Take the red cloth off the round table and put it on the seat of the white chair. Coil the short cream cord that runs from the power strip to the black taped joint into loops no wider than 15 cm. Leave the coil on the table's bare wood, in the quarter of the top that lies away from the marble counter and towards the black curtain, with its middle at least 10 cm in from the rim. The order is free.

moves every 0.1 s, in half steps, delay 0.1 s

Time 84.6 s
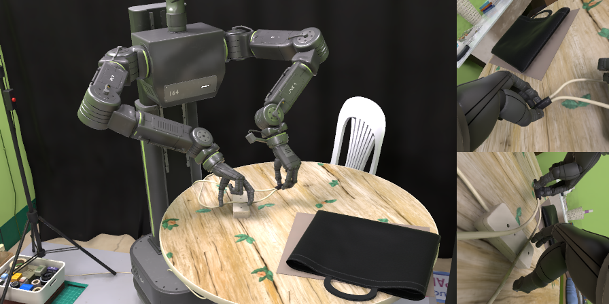C524 R494685579501588452599492487069t513499604i519581605m505580605r492534556l482533550e406612587 L530682595486599502432489573008t513472604i520452605m506451605r491464547l482465543e558598666

R482428487 L500492500496496501500
R469422472 L501480494491486506500
R455426455 L502466488484476511500
R447436444 L503458482479468514500
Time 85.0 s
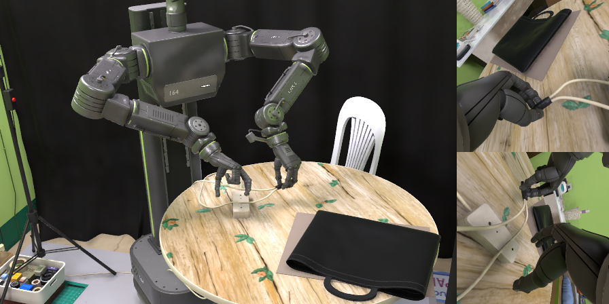C524 R491674576501588452599492487069t513499604i519581605m506580605r492534556l482533550e400602588 L530680594485599498430490570008t513472604i520452605m506451605r491464547l482465543e558598667

R446450441 L504454480477466516500
R451462446 L504456478477464516500
R463472459 L502458476477464514500
L501462472477462514500
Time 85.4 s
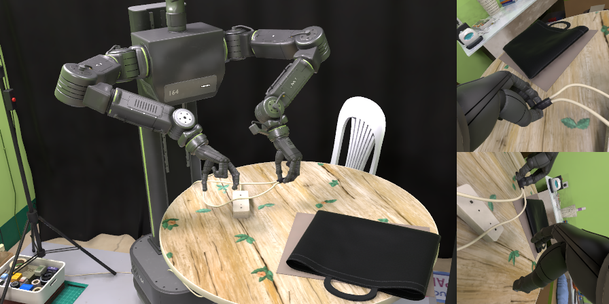C524 R483666566501588452599492487069t513499604i519581605m506580605r492534556l482533550e390596590 L530673590478596482418492557008t512472604i520452605m506451605r491464547l482465543e560598669

L500464469475462512500t505479491i498511495e490500488
L498468465475462512500
L497470461476462510500
L495476458476460508500
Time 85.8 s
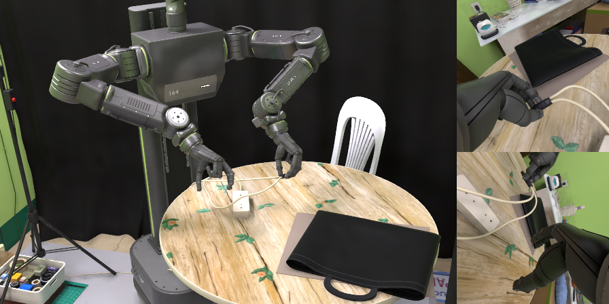C524 R481665564501588452599492487069t513499604i519581605m506580605r492534556l482533550e389596590 L530668584477591465408492539008t513472604i521452605m506450605r491464547l482465543e558598666

R500498502 L494478456479460506500
L493482458481462505500
L494486464483470505500
hold
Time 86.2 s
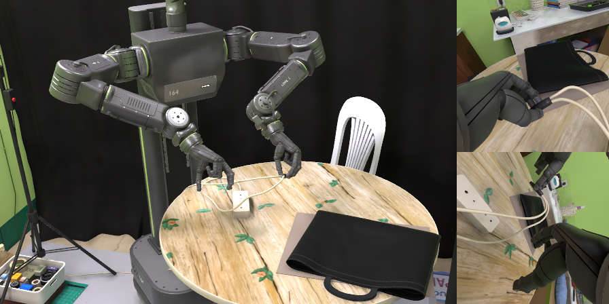C524 R481665564501588452599492487069t513499604i519581605m506580605r492534556l482533550e389595590 L530664576483585451402492519008t513471604i521452605m506450605r491464547l482465543e553601661

L498494491494490501500
L500498500
hold
L502500502500500500500
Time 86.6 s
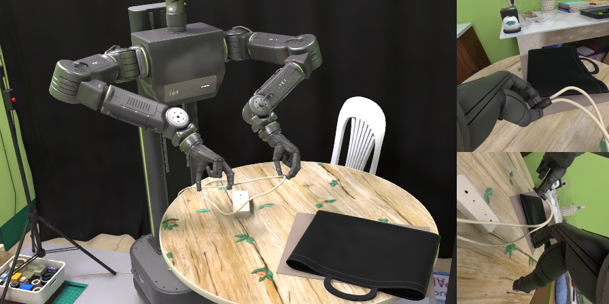C524 R481665564501588452599492487069t513499604i519581605m506580605r492534556l482533550e389595590 L529663574486583447401492513008t513471604i521452605m506450605r491464547l482465543e552602660

hold
hold
hold
L507508507513504498500t505480492i497512495m499510496
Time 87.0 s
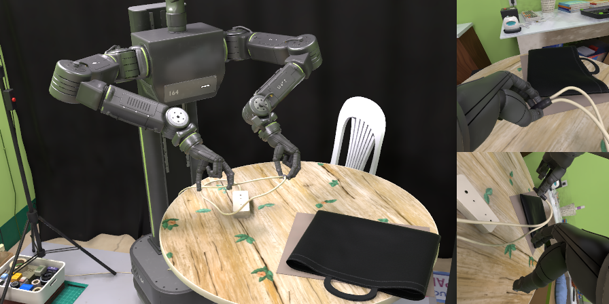C524 R481665564501588452599492487069t513499604i519581605m506580605r492534556l482533550e389595590 L529664574486583447401492513008t513471604i521452605m506450605r491464547l482465543e552602660

L514520513527506497500e493494495
L521530516538510495500e486494487
L525536519542510495500e481486484
L527538521544514494500e481490484
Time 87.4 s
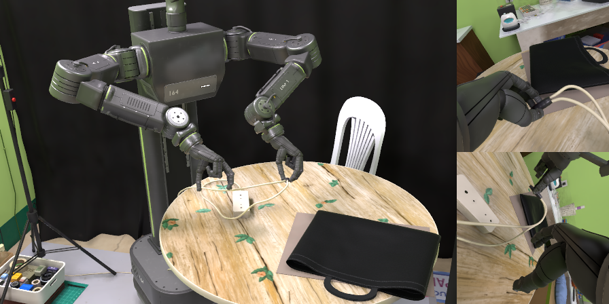C524 R481665564501588452599492487069t513499604i519581605m506580605r492534556l482533550e389596590 L532668577486592463402491516008t514472604i521452605m506451605r491464547l482465543e551600659

L532538526542516493500e484492487
L539538532540522493500
L546538539536526492500
L550536548528532493500
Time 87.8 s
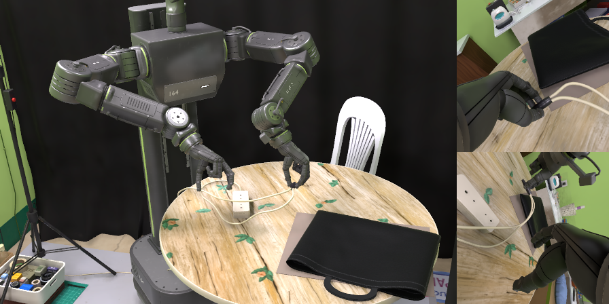C524 R481665564501588452599492487069t513499604i519581605m506580605r492534556l482533550e389596590 L538675582487598486404490525008t514472604i521452605m506451605r491464547l482465543e550600658

L553536554521538494500
L552536558515542495500
R501500504500498500500 L548536562511544496500
R510506514502496502500 L540536560509546496500
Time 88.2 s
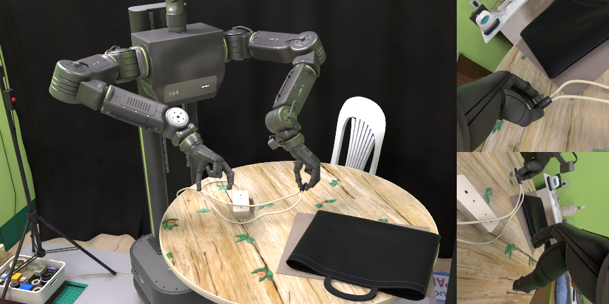C524 R481665564501588452599492487069t513499604i519581605m506580605r492534556l482533550e389596590 L547681591488599500411490545008t514472604i521452605m506451605r491464547l482465543e557601665

R522514524505494505500 L534536561507546495500
R536522539508490510500 L525536562507546497500e544518559
R548528549510488510500 L519534564505544497500e543520563
R554532559512486512500 L510530565504542499500e539524562
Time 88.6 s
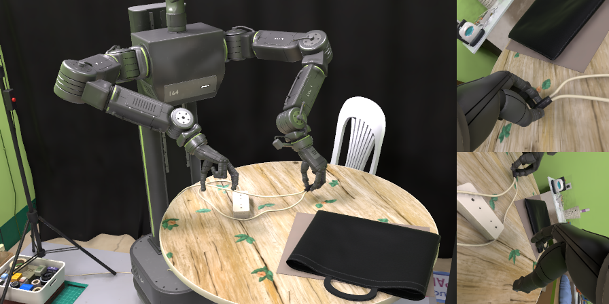C524 R486668569500590456600496492069t513499604i519581605m506580605r492534556l482533550e396595589 L551687601492599506426489566008t515472604i521452605m506451605r491464547l482465543e565603675

R556536561512486512500 L504526566502540498500e539526566
R556536561512484512500 L497520558500534500500
R554534559512484510500 L495514550500528500500
R549530552512486510500 L494508531500518500500
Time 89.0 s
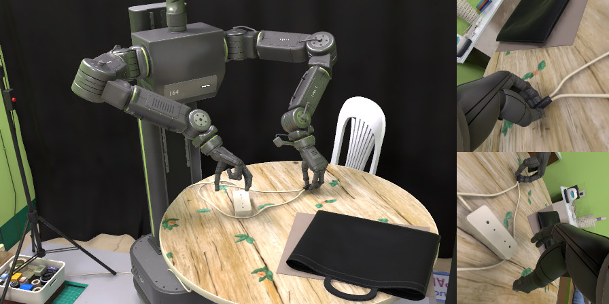C524 R496675580496593462600504501069t513499604i519581605m506580605r492534556l482533550e408595588 L552691611494599508442490581007t515472604i521452605m506451605r491464547l482465543e570606685

R539524544511490508500 L497504518
R525516529
hold
R503502507500498500500
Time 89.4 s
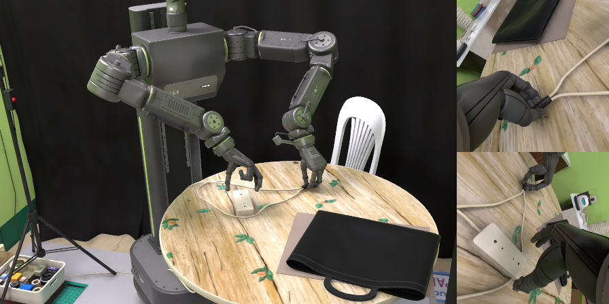C524 R500678584495594466600507505069t513499604i519581605m506580605r492534556l482533550e416595588 L552692613494599509444489582007t515472604i521452605m506452605r491464547l482465543e571606686

hold
hold
hold
hold
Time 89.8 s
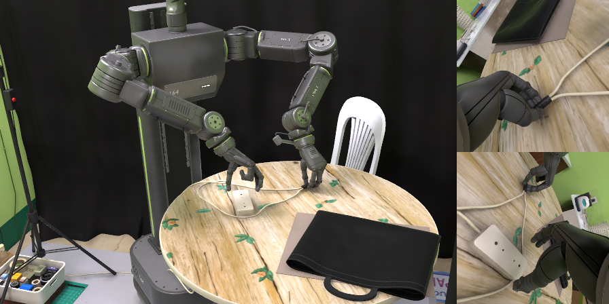C524 R500678584495594465600507505069t513499604i519581605m506580605r492534556l482533550e416595588 L552692613494599509444489582007t515472604i521452605m506452605r491464547l482465543e571606686

hold
hold
hold
Lt502479492m499508496
hold
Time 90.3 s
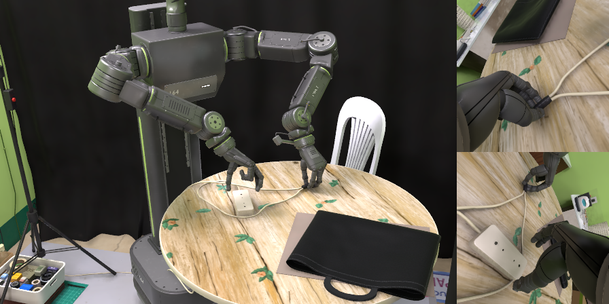C524 R500678584495594465600507505069t513499604i519581605m506580605r492534556l482533550e416595588 L552692613494599509444489582007t515472604i521452605m506451605r491464547l482465543e571606686

hold
hold
R500520512500496500500t500502500i500498500m500498500
R500542520500492500500t500508500i500492500m500493500
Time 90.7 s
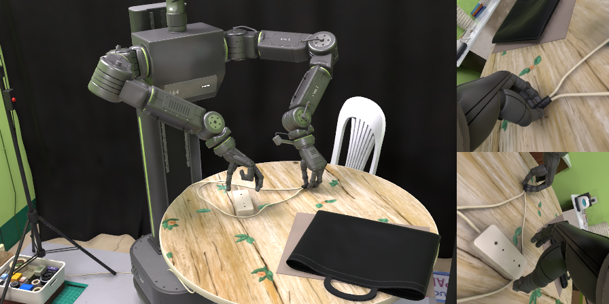C524 R500678585495594465600507506068t513499604i519580605m505579605r492534556l482533550e416596588 L552692613494599509444489582008t514472604i521452605m505451605r491464547l482465543e571606686

R502558525500492500500t500512500i500488500m500488500
R502562523500492500500t500512500i500488500m500488500
R501552514t500511500i500488500m500488500
R499540508t500511500i500488500m500488500
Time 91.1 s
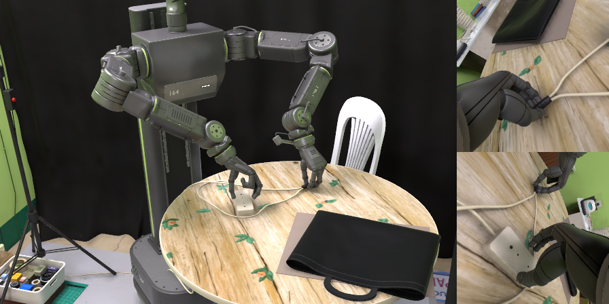C524 R501688588496594465599507510040t512512604i519565605m505565605r492534556l482533550e418603588 L552692613494599509444489582008t514472604i521452605m505451605r491464547l482465543e571606686

R497524504t500510500i500490500m500493500
Ri500501500m500501500
R496518497t505511500
Rt507515498i499490498m500490497r500500498l500500499 Lt501479492
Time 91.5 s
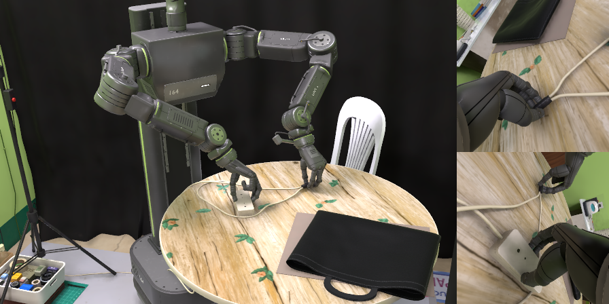C524 R501689589496593465599508510039t505513604i520564606m505564606r492534556l482533550e419604588 L552692613494599509444489582008t514472604i521452605m505451605r491464547l482465543e571606686

Rt509529492i499481495m499482494l500500498
Rt511540485i498476493m499477491r500500497
Rl500500498
R494512497t511541485i498478493m499479491r500500498l501500498
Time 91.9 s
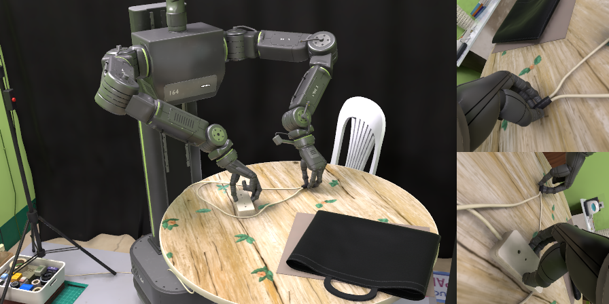C524 R501689589496593465599508510035t505513604i520560605m506560605r492534553l482533548e419605588 L552692613494599509444489582008t514472604i521452605m505451605r491464547l482465543e571607686

R493508507r500500498
R491502517r500500498l500500498
R492492523
R494480523t514538487i497484494m499483493r500500498l500500498
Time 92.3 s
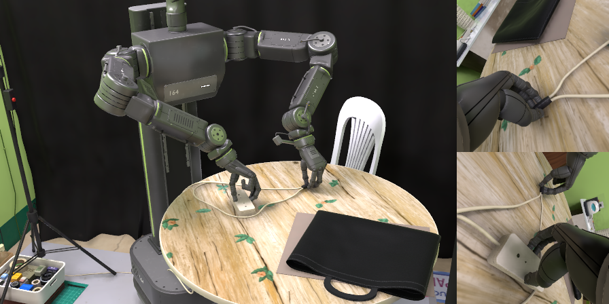C524 R501689591496594465599508510032t501513603i521556605m506559605r492534551l482533545e418605588 L552692613494599509444489582008t514472604i521452605m505451605r491464547l482465543e571606686

R497470516t515535490i497487496m499485495r500500498
R498466510t512530493i497489497m499488496r500500498l500501498
R497474506t507515497i499491499m499491499r500501498e502474502
R498484502t499484506i501508503m500508504r500500506l500499506
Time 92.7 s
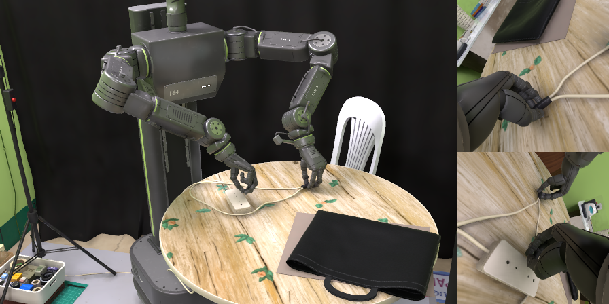C524 R500684593497594465599507510000t513538599i519547603m505546602r492534548l482534543e417602588 L552692613494599509444489582008t514472604i521452605m505451605r491464547l482465543e571606686

Rt499484506
hold
hold
Rr500500501
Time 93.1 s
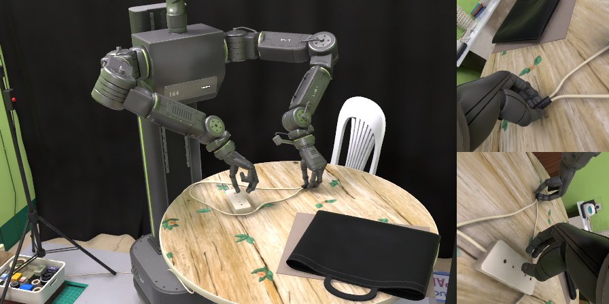C524 R500684593497594465599507510018t513524604i520555605m505555605r492534555l482533550e417600588 L552692613494599509444489582008t514472604i521452605m505451605r491464547l482465543e571607687

Rt500496500i500504500m500504500
R496498499500498500500t500491500i500510500m500510500
R494498499500496500500t500486500i500514500m500514500
R492498499500494500500t500483500i500516500m500516500
R490498498500492500500t500483500i500517500m500517500
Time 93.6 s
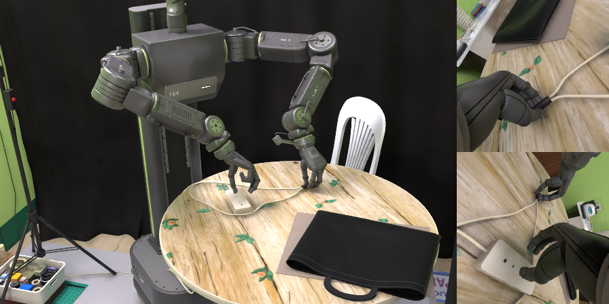C524 R500684592497594465599507512041t512513604i520567605m505567605r492534556l482533550e417600588 L552692613494599509444489582008t514472604i521452605m505451605r491464547l482465543e571607687

R488498498500490498500t500488500
R487498496500488498500
R487498496500488500500
R487498496500488500500
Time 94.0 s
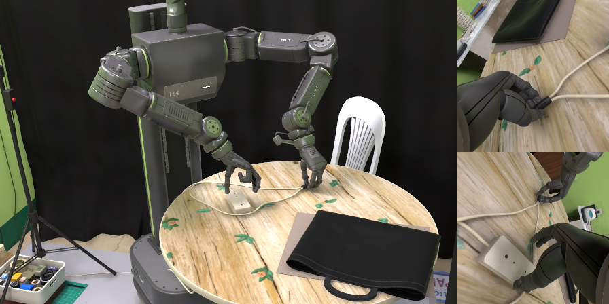C524 R498683592500594465598507517070t512498604i520581605m505581605r492534556l482533550e415599588 L552692613494599509444489582008t514472604i521452605m505451605r491464547l482465543e571607687

R489498496500490500500
R491498496500492500500
hold
R496498499
